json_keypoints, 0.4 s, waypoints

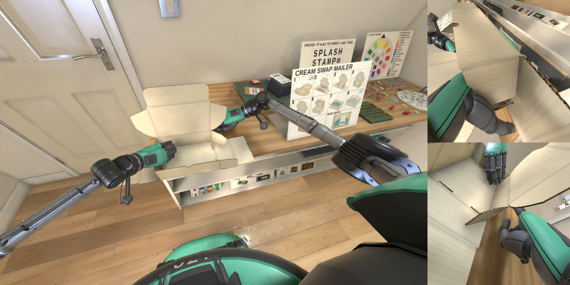R 556 -186 824, 18 20 -96, 8 97 22, 0, tips 27 84 87, 27 145 94, 5 38 66, -9 31 65, -18 28 73. L 499 101 823, 79 4 -61, 1 100 8, 81, tips 15 0 125, 22 -97 124, 4 -95 126, -12 -95 122, -28 -95 107. Base. Head -14 45. Camera 122 -20 1308, 61 -17 -78, -24 -97 3
{"right": {"points": [534.2, -210.8, 939.2, 555.4, -196.0, 821.6, 556.9, -176.5, 826.0], "thumb": [27.0, 83.8, 87.2], "index": [27.2, 145.0, 94.3], "middle": [5.5, 37.6, 66.0], "ring": [-9.0, 30.6, 65.4], "little": [-17.7, 27.6, 72.8]}, "left": {"points": [403.9, 96.2, 895.7, 499.7, 150.8, 826.6, 498.5, 50.2, 819.0], "thumb": [15.3, 0.3, 124.6], "index": [21.8, -96.8, 124.4], "middle": [3.6, -94.5, 125.6], "ring": [-12.2, -94.7, 121.7], "little": [-27.6, -95.4, 106.9]}, "base": [0.0, 0.0, 0.000], "head": [-0.247, 0.784]}

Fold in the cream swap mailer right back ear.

{"right": {"points": [534.5, -210.9, 937.9, 555.4, -196.0, 820.2, 556.9, -176.5, 824.7], "thumb": [27.7, 83.9, 87.2], "index": [27.8, 140.2, 100.3], "middle": [5.5, 40.6, 64.0], "ring": [-9.8, 34.9, 61.5], "little": [-16.8, 28.8, 68.0]}, "left": {"points": [404.5, 96.2, 885.0, 499.5, 148.1, 816.6, 498.9, 58.9, 806.8], "thumb": [17.2, -14.0, 124.5], "index": [27.7, -96.7, 126.1], "middle": [3.6, -83.5, 124.6], "ring": [-13.2, -83.7, 121.7], "little": [-27.6, -94.9, 107.3]}, "base": [0.0, -0.1, 0.000], "head": [-0.248, 0.784]}
